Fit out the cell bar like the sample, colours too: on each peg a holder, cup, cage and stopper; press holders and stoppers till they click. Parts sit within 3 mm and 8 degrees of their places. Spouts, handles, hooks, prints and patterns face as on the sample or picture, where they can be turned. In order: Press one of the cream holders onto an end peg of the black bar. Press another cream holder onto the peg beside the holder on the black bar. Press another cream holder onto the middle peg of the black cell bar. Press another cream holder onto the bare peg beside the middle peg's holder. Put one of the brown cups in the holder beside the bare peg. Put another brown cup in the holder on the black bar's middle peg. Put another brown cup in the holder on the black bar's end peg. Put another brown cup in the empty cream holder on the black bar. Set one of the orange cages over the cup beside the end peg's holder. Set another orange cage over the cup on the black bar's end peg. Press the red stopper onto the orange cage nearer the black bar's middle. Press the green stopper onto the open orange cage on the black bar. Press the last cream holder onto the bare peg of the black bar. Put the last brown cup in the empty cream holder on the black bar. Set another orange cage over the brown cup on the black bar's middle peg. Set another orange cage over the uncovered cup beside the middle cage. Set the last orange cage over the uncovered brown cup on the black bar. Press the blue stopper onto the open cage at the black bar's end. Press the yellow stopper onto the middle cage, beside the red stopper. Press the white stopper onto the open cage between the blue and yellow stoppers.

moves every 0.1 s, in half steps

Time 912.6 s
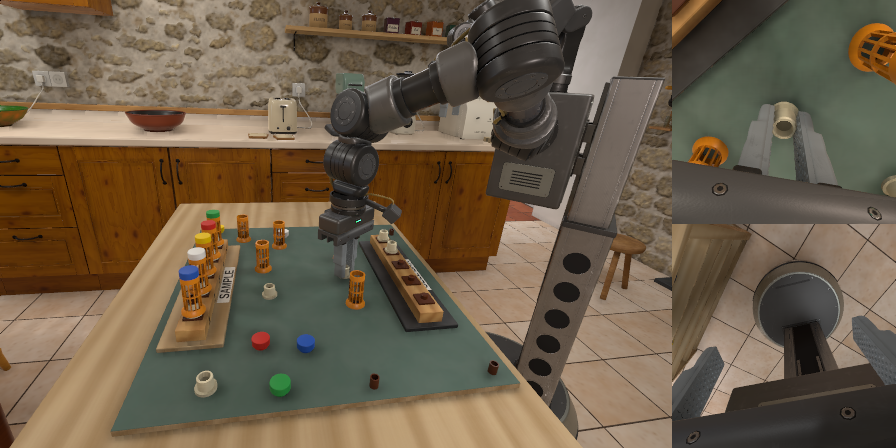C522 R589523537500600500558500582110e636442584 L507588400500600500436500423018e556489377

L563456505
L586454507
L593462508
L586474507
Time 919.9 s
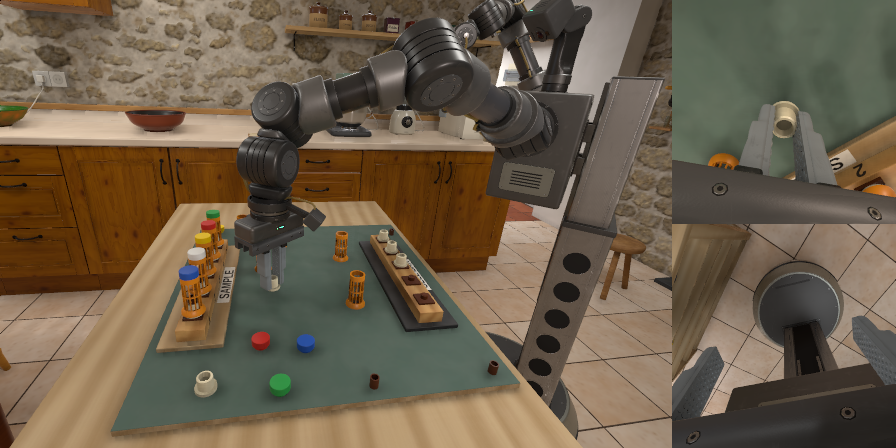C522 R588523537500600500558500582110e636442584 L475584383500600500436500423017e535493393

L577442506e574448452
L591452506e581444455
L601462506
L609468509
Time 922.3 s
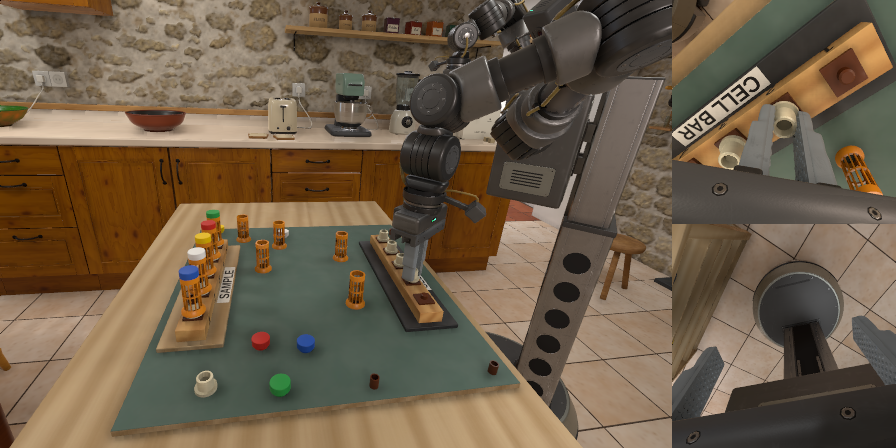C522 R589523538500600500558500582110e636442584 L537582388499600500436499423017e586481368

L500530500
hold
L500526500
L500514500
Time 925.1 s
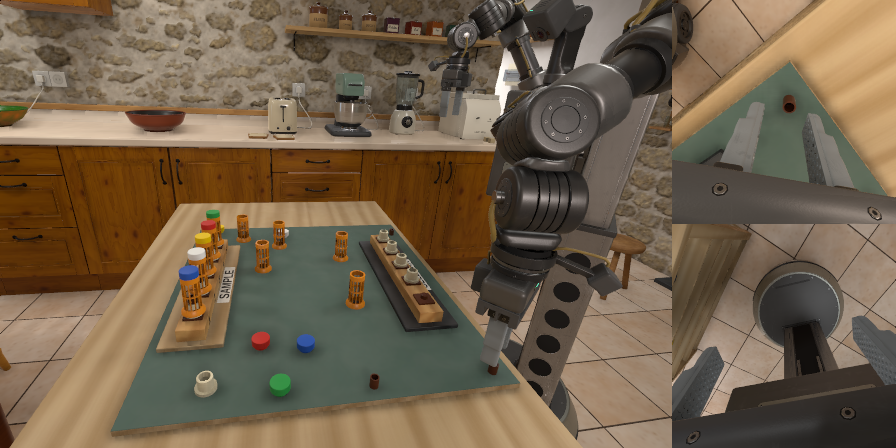C522 R589523537500600500558500582110e636442584 L556584343500600501435501424034e604481366

hold
L502500497
hold
hold
L499510502
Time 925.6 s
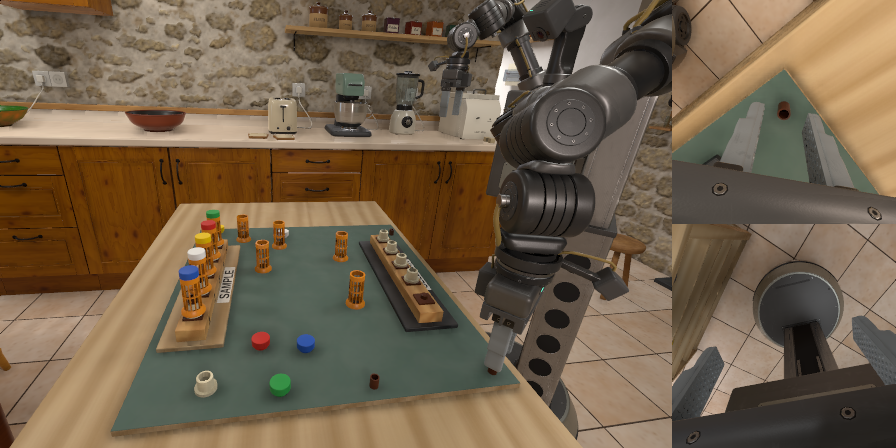C522 R589523537500600500558500582110e636442584 L557585342500600500436500424034e605481366

L496522502
L496524502
L500518500
hold
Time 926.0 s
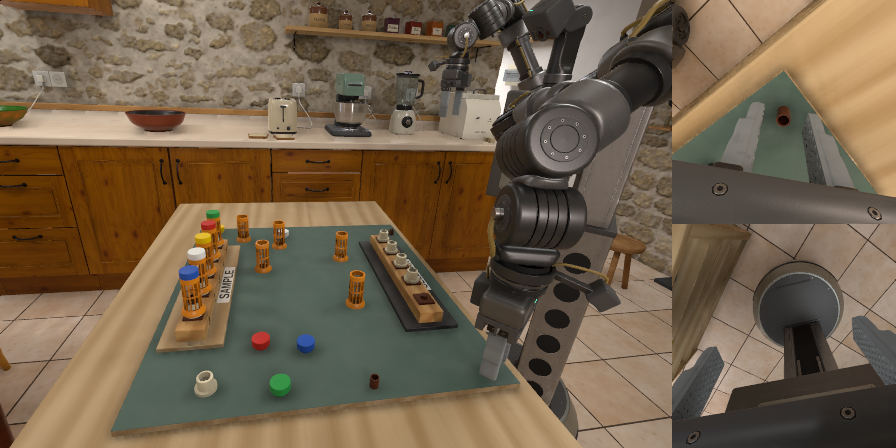C522 R589523537500600500558500582110e636442584 L556589342500600500436500424034e604484365

L500502500
hold
hold
L500500500500500500475
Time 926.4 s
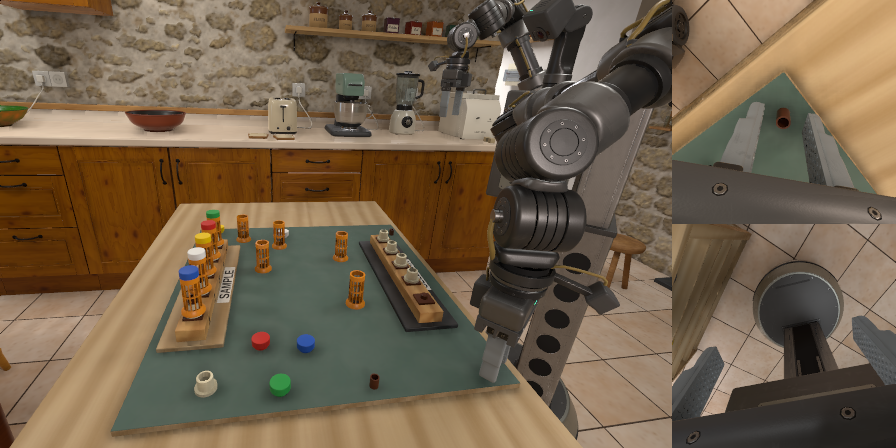C522 R589523537500600500558500582110e636442584 L556589342500600500436500424034e603484365

hold
L502498501
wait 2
L500500500500500500497
L500498500
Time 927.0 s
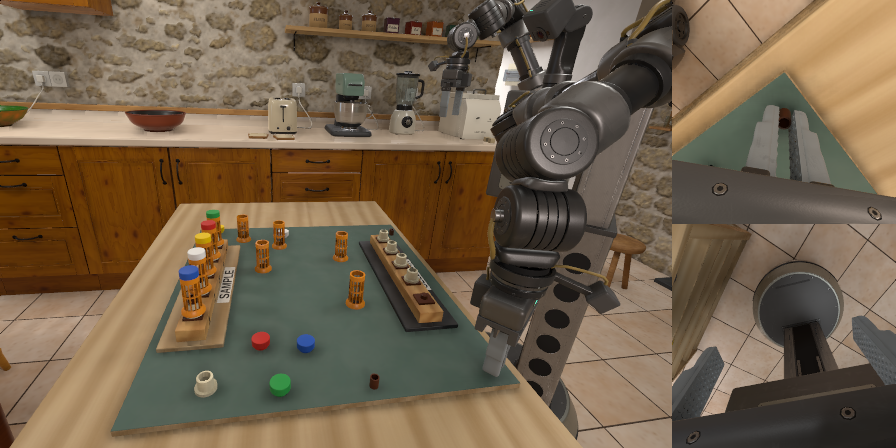C522 R589523537500600500558500582110e636442584 L556589342500600500436500424011e603484365

L499490504
L496478512
L486468534
L475464559
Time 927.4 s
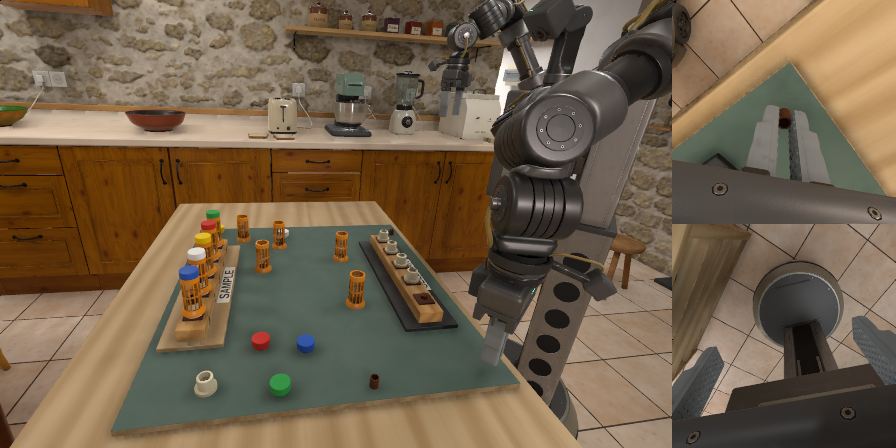C522 R589523537500600500558500582110e636442584 L555585345500600500436500424011e604481366

L468464578
L464466588
L461470592
L460474594e475492507
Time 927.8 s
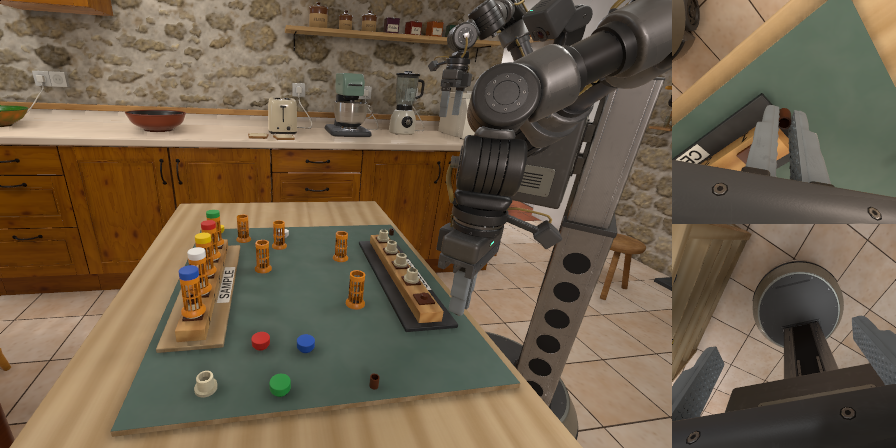C522 R589523537500600500558500582110e636442584 L548578363500600500436500424011e601476369

L460476594
L462480591
L467486580
L472492566
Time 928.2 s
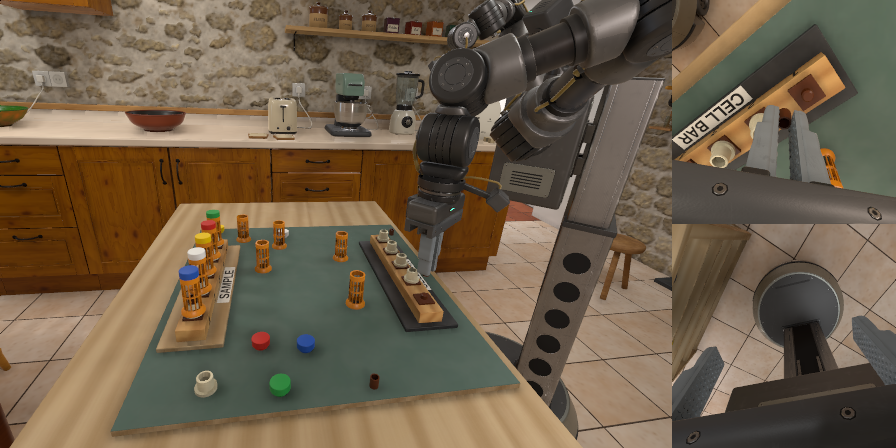C522 R589523537500600500558500582110e636443583 L539574381500600500436500424011e593475370

L481500543
L490504525
L496504512
hold
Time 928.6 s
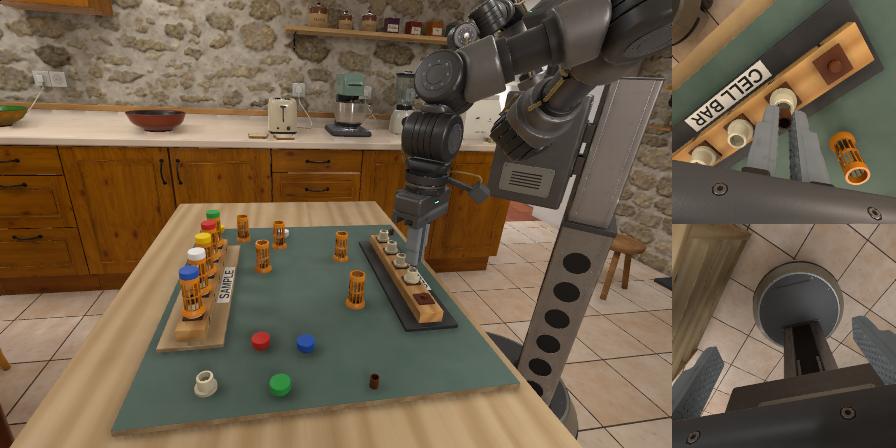C522 R589523537500600500558500582110e636443583 L537574388500600500436500424011e589476371

hold
hold
L500506500
L500514500
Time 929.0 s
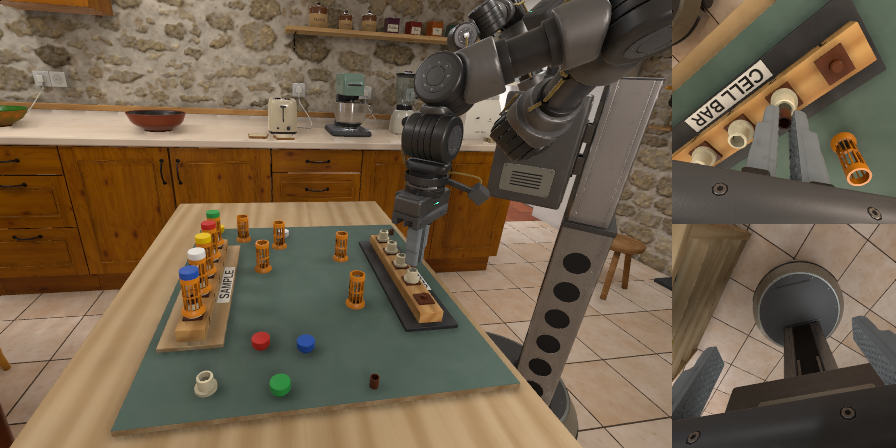C522 R589523537500600500558500582110e636443583 L537575388500600500436500424011e589476370

L500518500
L500520500
L500518500
L500514500
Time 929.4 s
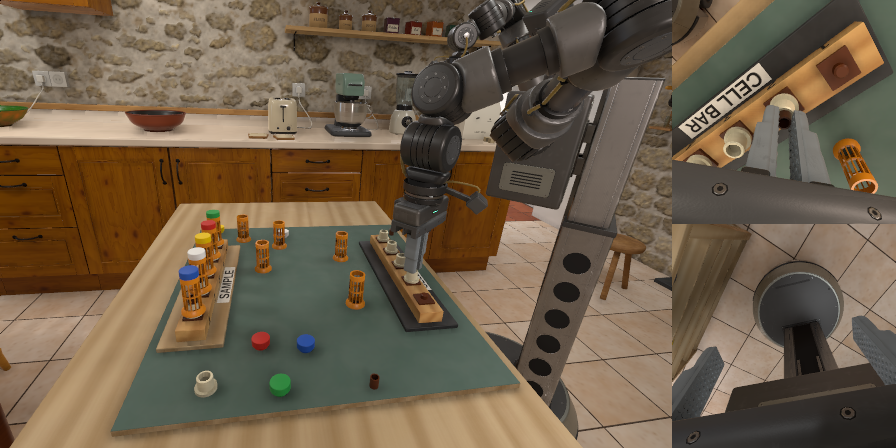C522 R589523537500600500558500582110e636443583 L537578388500600500436500424011e587478370

L500512500
L500510500
L500506500
L500502500
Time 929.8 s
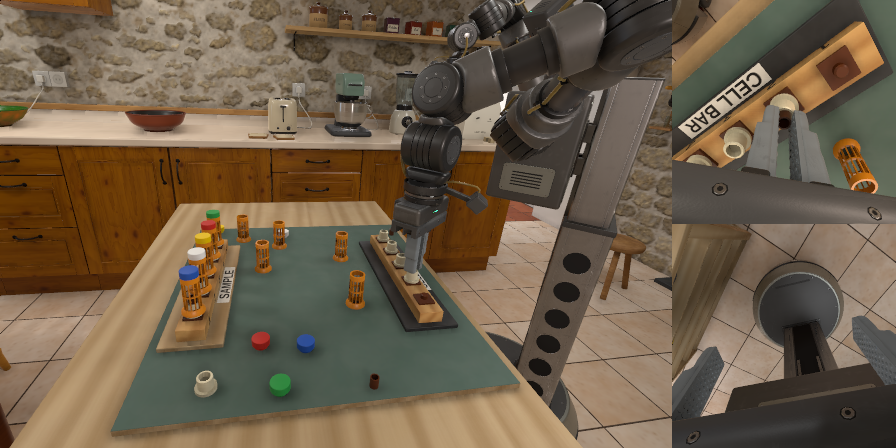C522 R589523537500600500558500582110e636443584 L537578388500600500436500423011e587478370

L500500500
hold
hold
L500500500500500500520
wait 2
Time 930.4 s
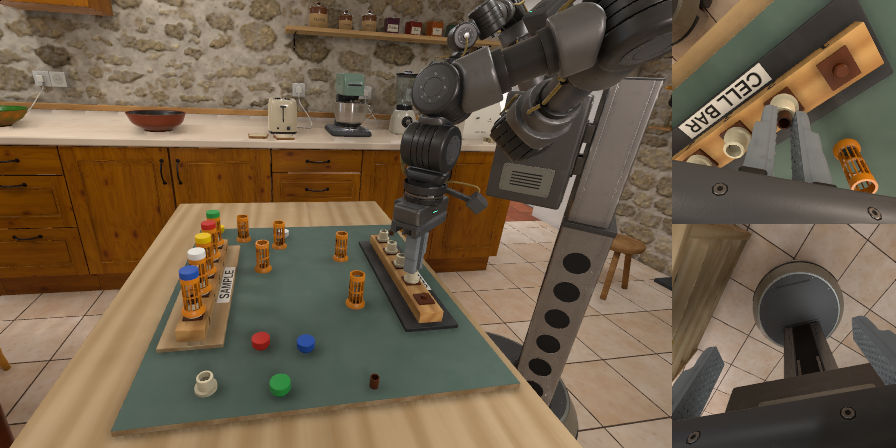C522 R589523537500600500558500582110e636443583 L537578388500600500436500424021e587478370

hold
hold
hold
L500494500
L500482500
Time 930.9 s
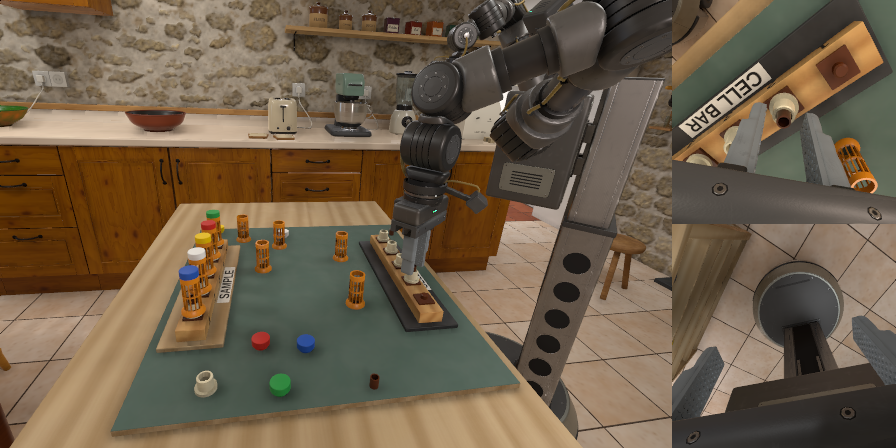C522 R589523537500600500558500582110e636443583 L536577388500600500436500424031e587478370

L495474487
L487474466
L478484442
L467498419
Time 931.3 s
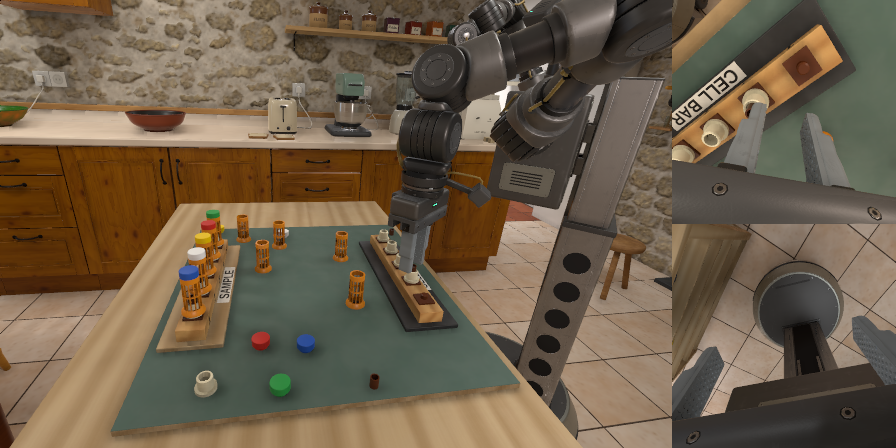C522 R589523537500600500558500582110e636443583 L533573379500600500436500424031e589476371

L462510409
L460518405
L461522403
L462524406
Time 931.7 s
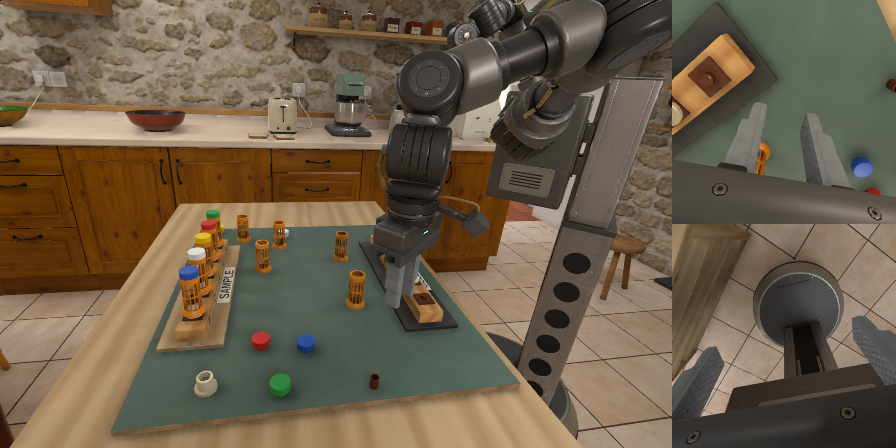C522 R589523537500600500558500582110e636443583 L525577359500600501436501423031e582480370

L462526406
L463528407
L466528414
L471526430
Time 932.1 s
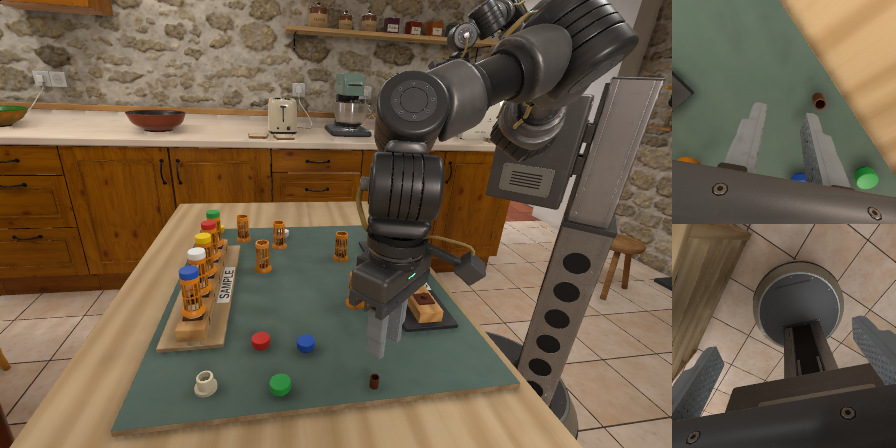C522 R589523537500600500558500582110e636443584 L517582340500600501436501424031e570487370

L480520449
L486512468
L491506481
hold
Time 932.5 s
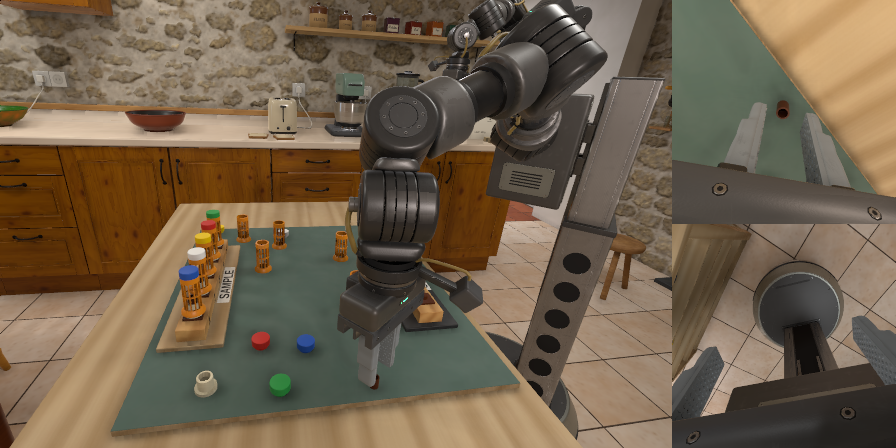C522 R589523537500600500558500582110e636443583 L515585334500600500436500424031e563493371

hold
hold
hold
L500510503
L500520503
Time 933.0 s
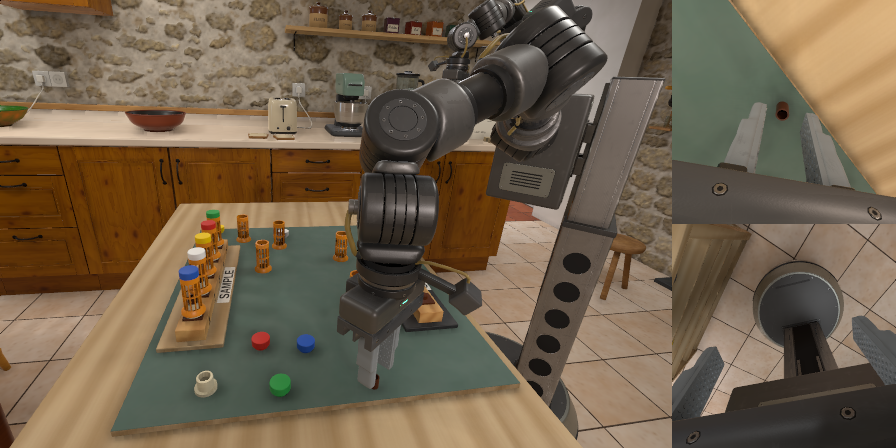C522 R589523537500600500558500582110e636443583 L515586334500600500436500424031e563493371

L500522503
L499518502
hold
hold
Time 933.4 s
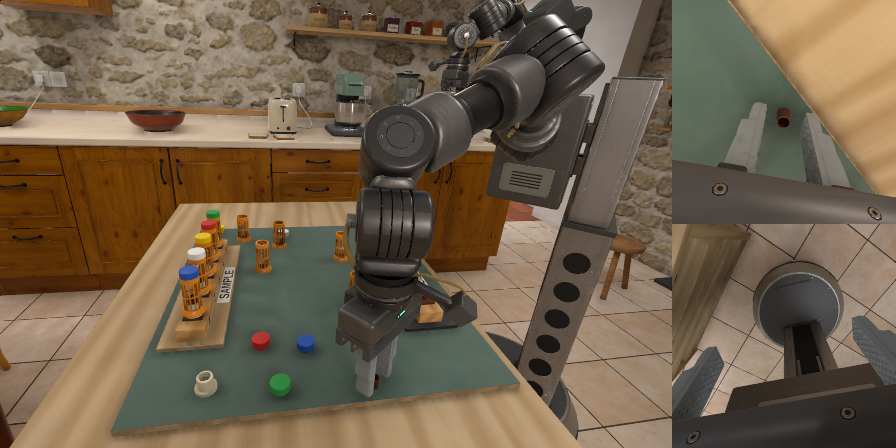C522 R589523537500600500558500582110e636443583 L515589334500600500436500423031e563496370

hold
hold
L502500501500500500478
hold
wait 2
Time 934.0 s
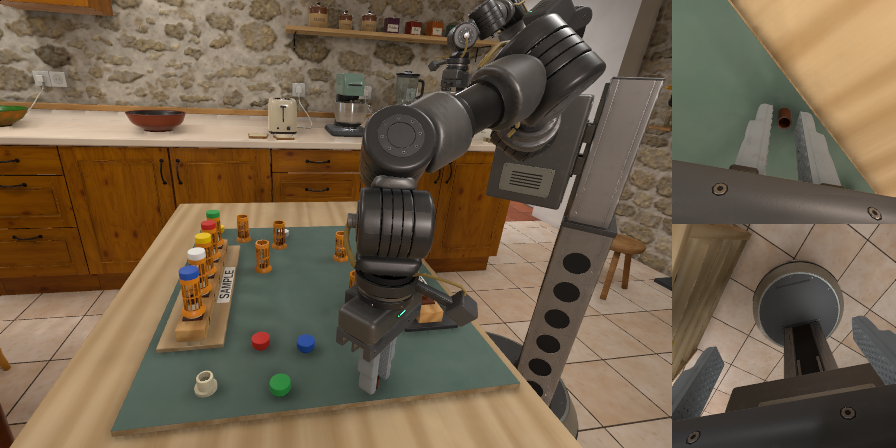C522 R589523537500600500558500582110e636443583 L515589334500600500436500424014e563495370

hold
hold
L500498500
L502486504500500500497
L505472513
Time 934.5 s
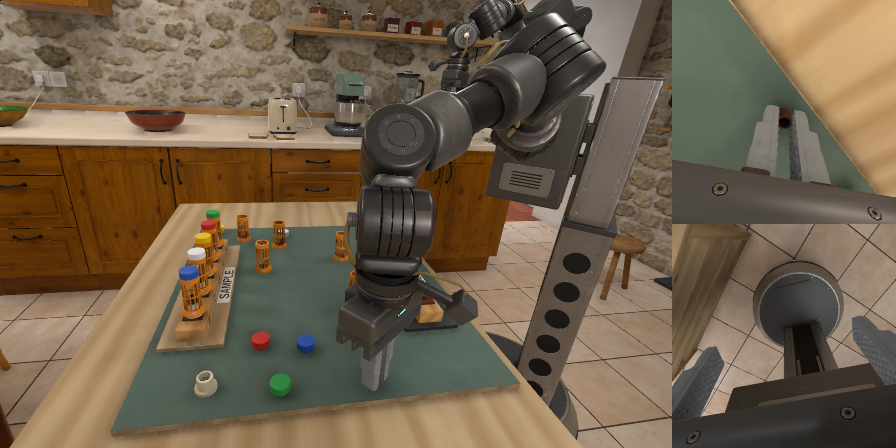C522 R589523537500600500558500582110e636443583 L515588335500600500436500424011e563495370

L513460544
L521454574
L530458595
L532466607
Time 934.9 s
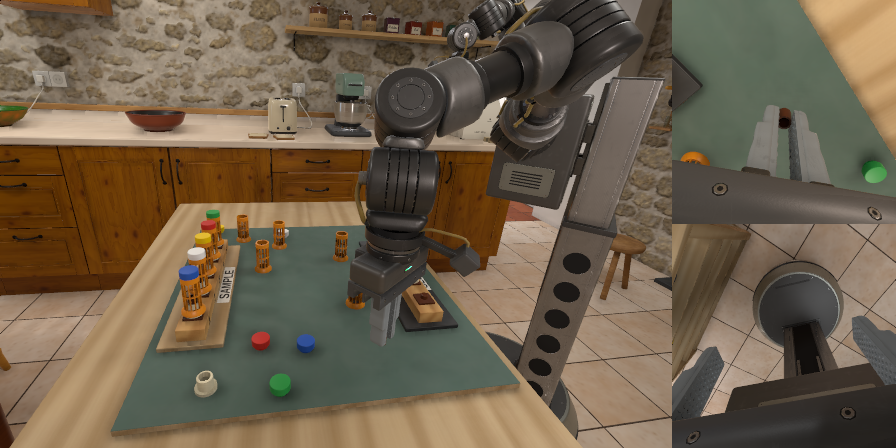C522 R589523537500600500558500582110e636443583 L518581345500600500436500423011e573485370

L533472612
L531478611
L533482612
L533484612
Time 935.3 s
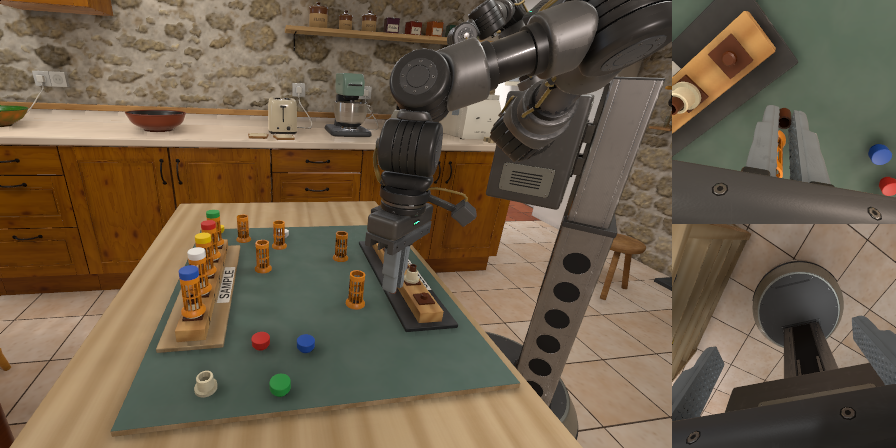C522 R589523537500600500558500582110e636443583 L525575371500600499436499424011e582480370

L534486613
L533490612
L529496600
L524500584
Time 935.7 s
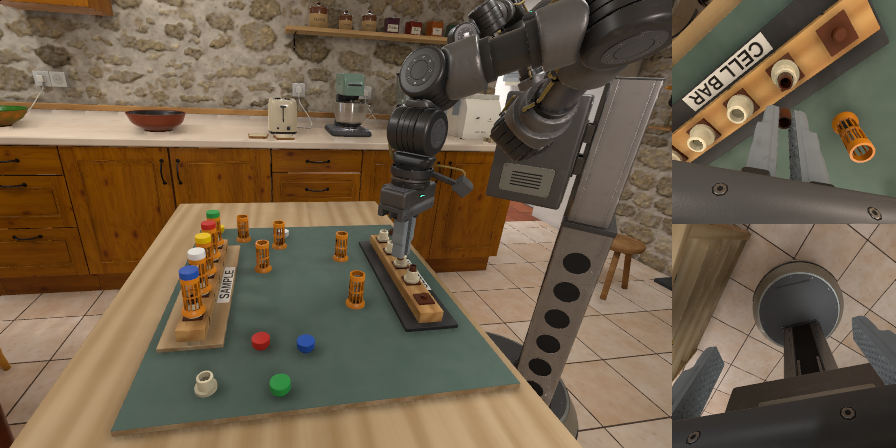C522 R589523537500600500558500582110e636443583 L532573393500600499436499424011e583478371

L517504559
L510506537
L506506516
hold
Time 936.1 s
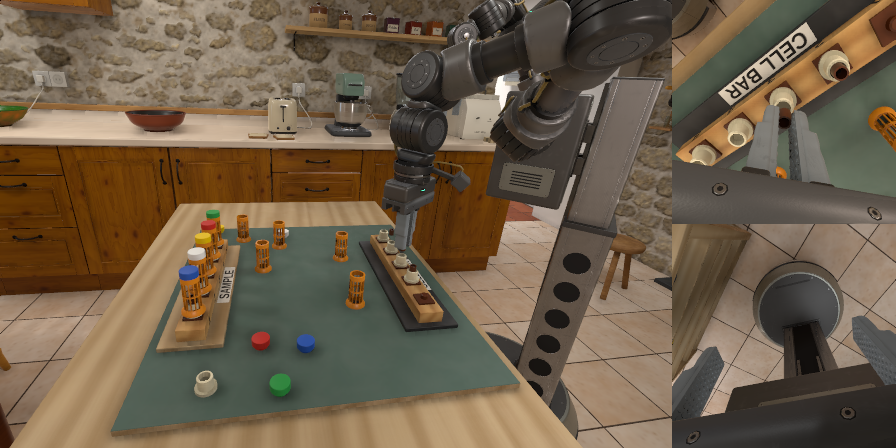C522 R589523537500600500558500582110e636443583 L534574402500600500436500423011e581479371

L500500500
hold
L499500502
L499508502
